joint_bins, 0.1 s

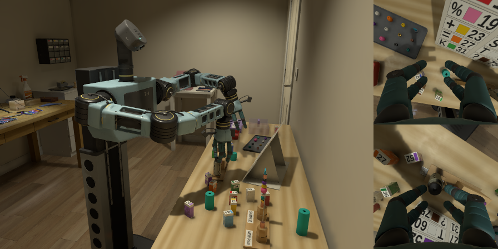R joints 79 -10 -81 65 -105 95 125, 441 128 97, 0 0 -100, -63 77 1, 32, tips 18 -24 131, 19 24 131, -19 24 131, -19 -24 131. L joints -12 96 17 124 -100 80 -31, 442 388 171, 32 13 -94, 38 -93 0, 33, tips 19 25 131, 19 -25 131, -19 -25 131, -19 25 131. Torso joints 656. Base. Camera 826 -926 575, -45 85 -28, 89 46 -1

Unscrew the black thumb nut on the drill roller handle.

126 129 131 130 125 130 153 73 128 128 128 128 128 128 128 128 128 128 128 128 128 128 128 128 128 128 128 76 128 128 128 128 128 128 128 128 128 128 128 128 128 128 128 128
